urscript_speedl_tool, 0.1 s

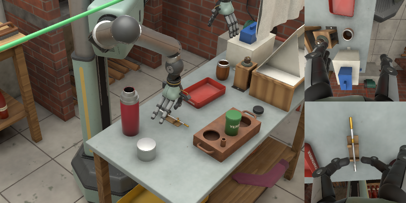R 86 1109 1424, -1 100 0, -68 0 -74, 25, tips 0 -22 129, 23 102 129, 0 20 131, -23 102 129. L 339 908 1823, 0 100 -1, -70 1 72, 126, tips 0 76 145, 23 -74 147, 0 -74 147, -23 -74 147. Base. Camera 1171, 0 60 80, 100 0 0

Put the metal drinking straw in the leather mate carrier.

speedl(in_tool([0.004, -0.007, 0.058, -0.06, 0.05, 0.00]), a=5) # right
rq_move(215) # right
set_thumb([0.000, 0.000, -0.010]) # right
set_index([0.000, 0.000, 0.000]) # right
set_middle([0.000, -0.010, -0.010]) # right
set_ring([0.000, 0.000, 0.000]) # right
speedl(in_tool([0.000, 0.000, 0.000, 0.00, 0.00, 0.00]), a=5) # left
rq_move(0) # left
set_thumb([0.000, 0.000, 0.000]) # left
set_index([0.000, 0.000, 0.000]) # left
set_middle([0.000, 0.000, 0.000]) # left
set_ring([0.000, 0.000, 0.000]) # left
set_base([0.000, 0.000, 0.00])
